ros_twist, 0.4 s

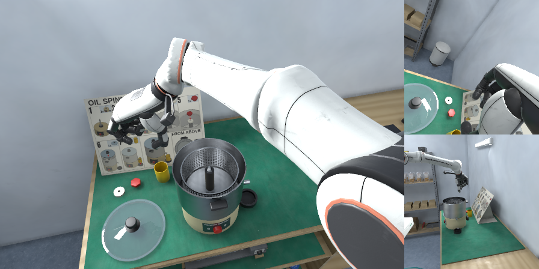R 613 380 293, 4 4 -100, 23 97 5, 33, tips 22 27 163, 23 102 159, 9 62 105, -14 57 94, -30 55 84. Base. Camera 147 224 789, 70 -2 -71, -7 -100 -4

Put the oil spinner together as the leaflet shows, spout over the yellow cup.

twist: {linear: {x: 0.033, y: 0.118, z: -0.132}, angular: {x: -0.01, y: 0.04, z: -0.04}}
gripper: {position: 0.028}
thumb: {thumb_x: 0.002, thumb_y: 0.006, thumb_z: -0.011}
index: {index_x: 0.002, index_y: -0.005, index_z: -0.005}
middle: {middle_x: 0.000, middle_y: 0.000, middle_z: 0.000}
ring: {ring_x: 0.000, ring_y: 0.000, ring_z: 0.000}
little: {little_x: 0.000, little_y: 0.000, little_z: 0.000}
cmd_vel: {linear: {x: 0.000, y: 0.000}, angular: {z: 0.000}}
